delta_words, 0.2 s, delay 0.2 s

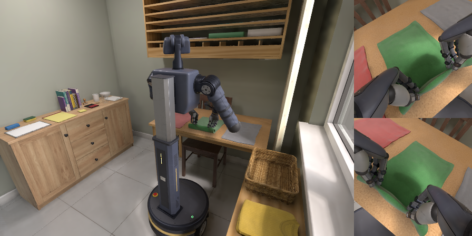R 262 688 1441, -40 87 -28, 30 41 86, 0, tips 16 37 126, 22 51 126, 4 50 126, -13 47 121, -28 49 110. L 146 688 1510, -4 87 -49, -60 -41 -69, 1, tips 16 -36 126, 23 -52 126, 4 -52 126, -13 -47 122, -27 -49 109. Base. Camera 788, -1 39 92, 100 3 0

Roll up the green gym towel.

R right 13 down 15 away 23 tipnear 8 tipleft 5t501517494i499492497m500496498r500500500l500501500 L right 13 down 15 away 21 tipnear 8 tipleft 5 close 1t501481494i498511496m500505498r500500500l500500500 B500500500
